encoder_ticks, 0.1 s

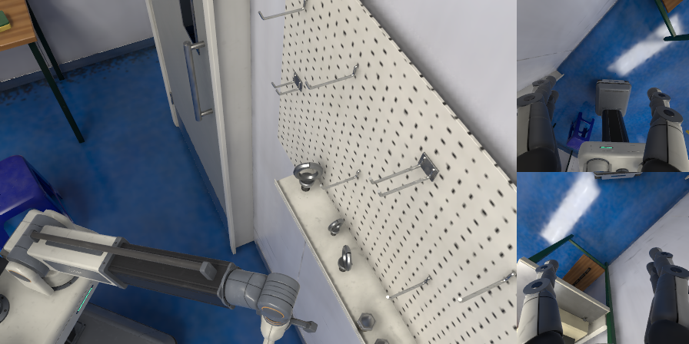R joints 0 112 263 0 -112 -90, 683 -170 1098, 0 0 -100, 0 100 0, 126, tips 0 -75 146, 12 74 147, -12 74 147. L joints 0 114 274 0 -114 90, 683 170 1126, 0 0 -100, 0 -100 0, 126, tips 0 75 145, 12 -74 147, -12 -74 147. Torso joints 574. Camera 751 -116 2254, -19 50 -85, 93 36 0
2048,3327,263,2048,769,1024,126,0,-75,146,12,74,147,-12,74,147,2048,3351,274,2047,746,3071,126,0,75,145,12,-74,147,-12,-74,147,574

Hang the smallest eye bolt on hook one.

2048,3329,264,2048,767,1024,126,0,-75,146,12,74,147,-12,74,147,2048,3353,275,2047,744,3071,126,0,75,145,12,-74,147,-12,-74,147,599
